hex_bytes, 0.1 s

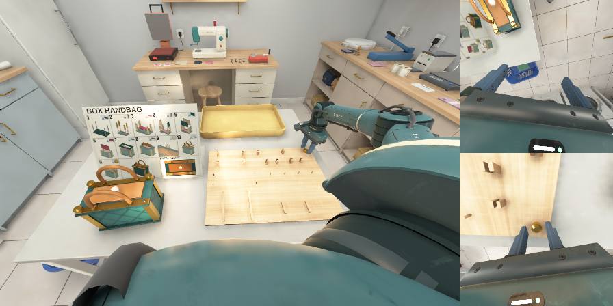R 366 552 566, 1 100 0, -32 0 95, 36. L -547 158 125, 0 100 0, -39 0 -92, 110. Base. Head -29 46. Camera 584, 0 72 70, 100 0 0

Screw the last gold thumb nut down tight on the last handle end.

8067FE81B800800800ACF800800800800800800000800800800800800
